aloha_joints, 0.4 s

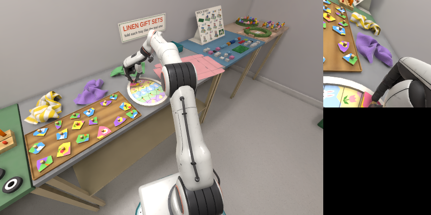R joints 6 44 56 16 88 -112, 773 76 51, 3 5 -100, 33 94 6, 0, tips 22 52 176, 23 80 178, 9 64 89, -15 61 79, -31 59 72. Torso joints 357. Base. Camera 18 131 583, 64 -21 -74, -31 -95 0
[0.105, 0.764, 0.977, 0.271, 1.529, -1.959, 0.00, 0.022, 0.052, 0.176, 0.023, 0.080, 0.178, 0.009, 0.064, 0.089, -0.015, 0.061, 0.079, -0.031, 0.059, 0.072, 0.357, 0.000, 0.000, 0.000]

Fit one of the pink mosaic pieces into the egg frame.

[0.102, 0.767, 0.989, 0.280, 1.512, -1.961, 0.00, 0.023, 0.061, 0.173, 0.025, 0.072, 0.175, 0.009, 0.064, 0.089, -0.015, 0.062, 0.079, -0.030, 0.059, 0.073, 0.357, 0.000, 0.000, 0.000]
